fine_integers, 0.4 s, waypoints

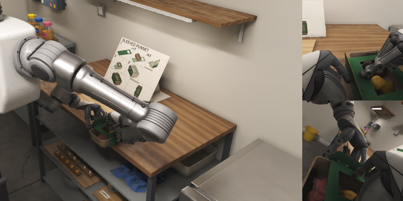R 440 -191 45, 15 29 -95, 42 85 32, 70, tips 9 -8 133, 16 108 136, 7 47 80, -11 44 71. L 442 -108 41, -11 -60 -79, -98 18 1, 29, tips 15 -19 122, 16 -82 123, 7 -47 80, -11 -44 71. Base. Camera -560 -1036 903, 74 48 -47, 57 -82 6
44031,-19143,4502,6925,29456,4875,6954,907,-834,13259,1637,10808,13552,707,4673,7984,-1060,4361,7142,44184,-10758,4109,16560,-19723,5571,2854,1458,-1946,12211,1641,-8168,12348,652,-4672,8015,-1092,-4357,7105,0,0,0

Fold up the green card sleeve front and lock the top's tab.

44074,-19109,4445,6940,29475,4800,7032,984,-575,13256,1624,11449,13350,708,4674,7993,-1059,4361,7152,44174,-10760,4088,16551,-19731,5561,2855,1440,-1987,12200,1629,-8148,12365,653,-4673,8025,-1092,-4356,7113,3,1,3
